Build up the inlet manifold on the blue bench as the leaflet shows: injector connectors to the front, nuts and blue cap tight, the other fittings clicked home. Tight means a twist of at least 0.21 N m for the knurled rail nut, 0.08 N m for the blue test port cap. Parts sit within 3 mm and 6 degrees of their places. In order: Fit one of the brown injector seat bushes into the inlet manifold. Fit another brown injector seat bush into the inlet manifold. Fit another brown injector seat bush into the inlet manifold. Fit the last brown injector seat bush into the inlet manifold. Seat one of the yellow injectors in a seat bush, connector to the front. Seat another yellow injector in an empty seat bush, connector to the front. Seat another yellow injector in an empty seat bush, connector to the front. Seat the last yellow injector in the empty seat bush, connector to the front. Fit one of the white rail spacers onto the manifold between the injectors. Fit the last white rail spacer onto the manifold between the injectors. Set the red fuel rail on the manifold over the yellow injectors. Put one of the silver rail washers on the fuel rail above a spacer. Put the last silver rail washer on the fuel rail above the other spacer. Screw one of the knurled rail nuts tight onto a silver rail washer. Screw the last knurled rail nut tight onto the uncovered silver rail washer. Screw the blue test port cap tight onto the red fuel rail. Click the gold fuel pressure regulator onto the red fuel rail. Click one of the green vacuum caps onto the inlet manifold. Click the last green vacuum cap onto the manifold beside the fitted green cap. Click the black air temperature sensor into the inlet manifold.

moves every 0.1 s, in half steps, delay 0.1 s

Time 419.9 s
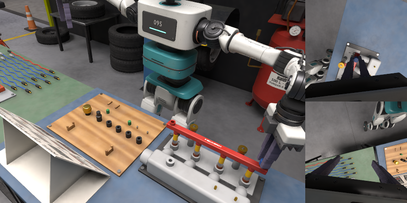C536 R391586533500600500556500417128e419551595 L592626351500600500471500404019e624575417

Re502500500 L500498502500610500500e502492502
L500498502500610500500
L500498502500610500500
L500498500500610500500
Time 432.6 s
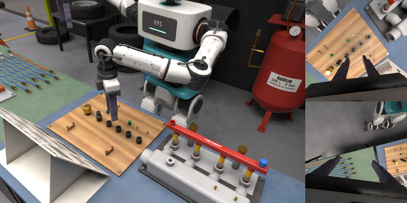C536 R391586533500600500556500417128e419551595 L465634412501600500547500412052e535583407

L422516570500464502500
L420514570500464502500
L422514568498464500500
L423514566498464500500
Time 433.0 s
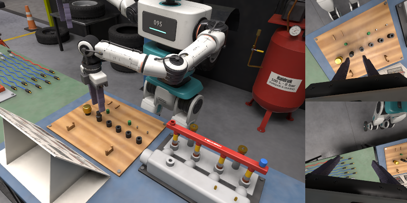C536 R391586533500600500556500417128e419551595 L445638430501600500572499431052e518583420

L428514561500468502500
L450520544500478502500e459496553
L472524524498488502500e479500528
L487516509
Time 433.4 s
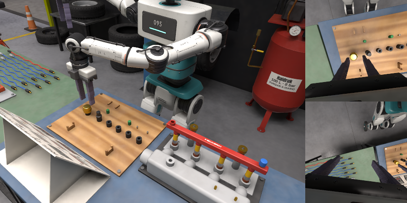C536 R390586533500600500556500417128e419551595 L434643440501600500583499445052e508582432

hold
hold
hold
hold
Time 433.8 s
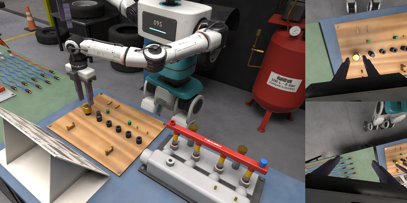C536 R391586533500600500556500417128e419551595 L433643440500600500583500445052e508583432

L500512498
L500524498
L498532498
L498534498
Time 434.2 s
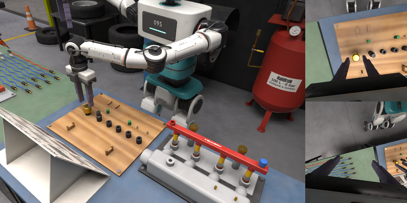C536 R391586533500600500556500417128e419551595 L433647440500600500583500445052e508585433

L500528500
L500520500
L500510500
hold
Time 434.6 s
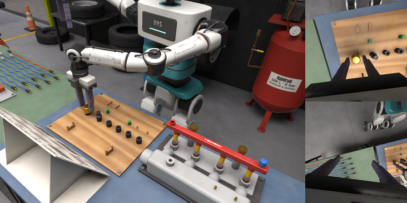C536 R391586533500600500556500417128e419551595 L433652440500600500583500445052e508587433

hold
L500500500500500500460
L500500500500500500460
L500500500500500500460
hold
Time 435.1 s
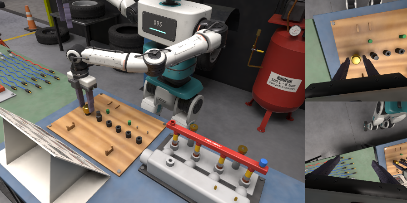C536 R391586533500600500556500417128e419551595 L433652440500600500583500445038e508587433

L500500500500500500462
hold
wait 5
L500478500
L504454497
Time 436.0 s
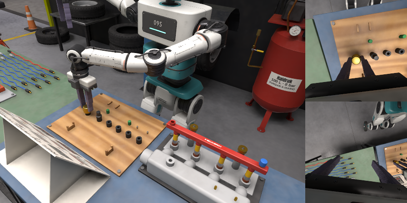C536 R390586533500600500556500417128e419551595 L433649440500600500583500445037e508587433

L518436490
L539430480
L563442467
L582460460
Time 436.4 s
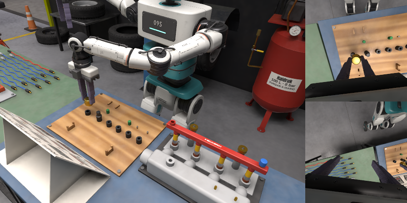C536 R391586533500600500556499417128e419551595 L443636434499600499583500445037e514583423

L589472456e577488424
L591474456e578472430
L591472456e582468439
L589470456e587462446
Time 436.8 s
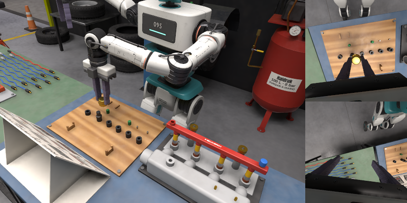C536 R390586533500600499556499417128e419552595 L461631426499600499583500445037e532579408

L591474456e587464455
L591474456e587480463
Re500496502 L589472456e590476470
L591474456e592468478
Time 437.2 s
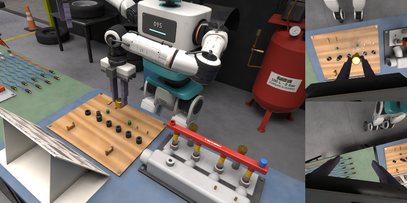C536 R391586533500600500556500417128e419551595 L483624415499600499583500445037e552573399

L589472456e595474484
L589472456
L589472456
L591474456
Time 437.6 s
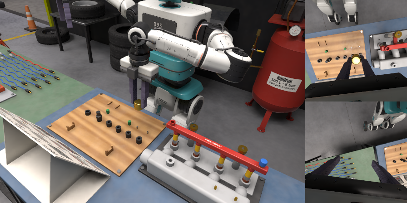C536 R391586533500600500556500417128e419551595 L500619407499600500583500445037e573570397

L589472454
L587474457
L586478459
L578486462
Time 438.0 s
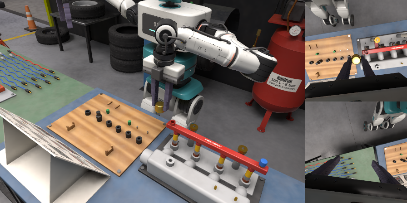C536 R391586533500600500556499417128e419551595 L520613397499600500583500445037e591570399

L552508474
L524526487
L506522497
hold
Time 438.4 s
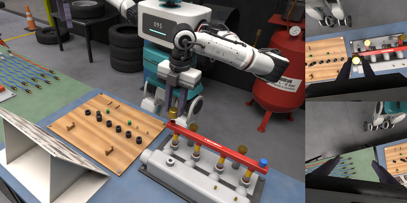C536 R391586533500600500556500417128e419551595 L527616394500600500583500445037e598571401

L500500500
hold
L500502500
L500510498
L500518498
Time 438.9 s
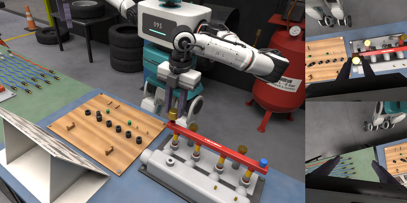C536 R391586533500600500556500417128e419551595 L527618394500600500583500445037e598572401

L500520498
L500520500
L500518500
L500516500
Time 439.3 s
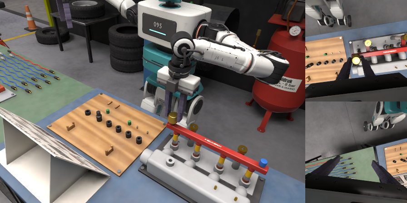C536 R391586533500600500556500417128e419551595 L527622394500600500583500445037e599573402

L500518500e502498502
L500524500
hold
L500524498
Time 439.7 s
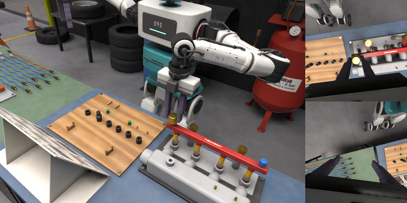C536 R391586534500600499556499417128e419551595 L527622394500600499583500445037e600572402

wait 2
L500516498
L500510498
L500502498
L500496498
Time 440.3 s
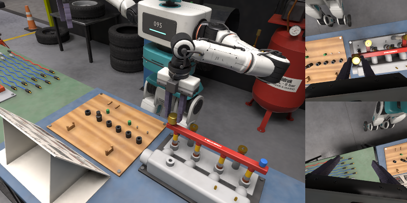C536 R391586533500600500556500417128e419551595 L527622394500600500583500445037e599573402

hold
hold
hold
L500496498500500500510
hold
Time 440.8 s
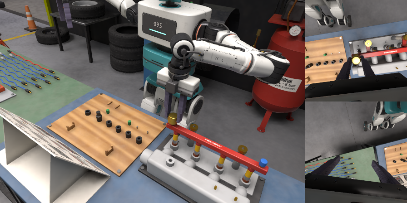C536 R391586533500600500556500417128e419551595 L527622394500600500583500445037e599573402

hold
hold
hold
hold
L500478500
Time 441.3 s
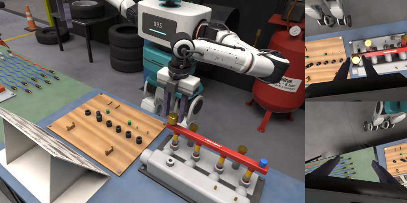C536 R391586533500600500556500417128e419551595 L527621393500600500583500445047e599572402

L496458503
L477458517
L454470533500500500482
L435494545
